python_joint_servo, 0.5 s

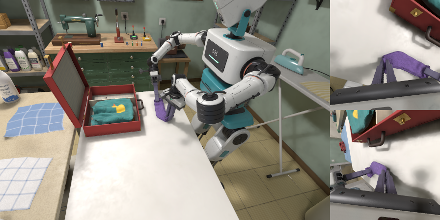R joints 53 67 -78 110 115 -46 31, 389 -139 33, 2 75 -67, -19 -65 -74, 4. L joints 85 24 -103 116 -105 72 126, 358 27 24, 7 -12 -99, 51 -85 14, 9. Torso joints 347. Base. Camera 618 729 681, -24 -74 -63, -96 26 7
right.servo_j([0.930, 1.167, -1.354, 1.916, 2.011, -0.809, 0.542])
right.gripper.move(0.004)
left.servo_j([1.489, 0.426, -1.800, 2.033, -1.839, 1.259, 2.198])
left.gripper.move(0.009)
torso.move(0.347)
base.move(0.000, 0.000, 0.000)

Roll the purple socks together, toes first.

right.servo_j([0.930, 1.167, -1.353, 1.915, 2.014, -0.809, 0.540])
right.gripper.move(0.000)
left.servo_j([1.488, 0.413, -1.797, 2.018, -1.835, 1.262, 2.196])
left.gripper.move(0.046)
